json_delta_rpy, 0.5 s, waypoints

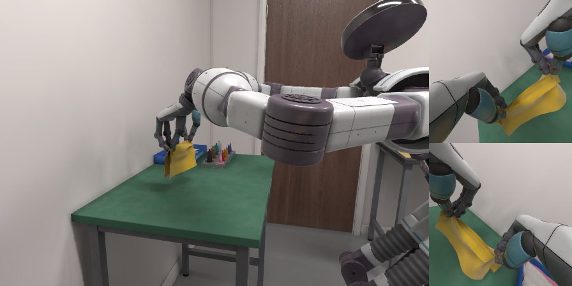R 823 9 192, 9 1 -100, 98 18 8, 0, tips 21 46 154, 30 61 154, 6 61 155. L 823 186 192, 9 0 -100, -98 17 -9, 0, tips 22 -50 154, 32 -66 156, 6 -63 154. Base. Camera 428 1098 413, 24 -95 -21, -97 -25 0

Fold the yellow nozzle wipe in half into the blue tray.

{"right": {"position": {"x": 38.9, "y": -59.1, "z": 9.7}, "rotation": {"roll": 0.1, "pitch": -2.0, "yaw": 0.0}, "thumb": {"thumb_x": 3.3, "thumb_y": 28.2, "thumb_z": -10.7}, "index": {"index_x": -0.8, "index_y": -16.8, "index_z": -7.0}, "middle": {"middle_x": 0.7, "middle_y": -7.1, "middle_z": -3.7}}, "left": {"position": {"x": 39.2, "y": -59.4, "z": 9.5}, "rotation": {"roll": 0.0, "pitch": -1.9, "yaw": 0.0}, "thumb": {"thumb_x": 1.9, "thumb_y": -27.6, "thumb_z": -10.9}, "index": {"index_x": -3.2, "index_y": 19.7, "index_z": -8.4}, "middle": {"middle_x": 0.6, "middle_y": 6.3, "middle_z": -3.4}}, "base": {"forward": 0.1, "left": 0.0, "turn_left": 0.0}}
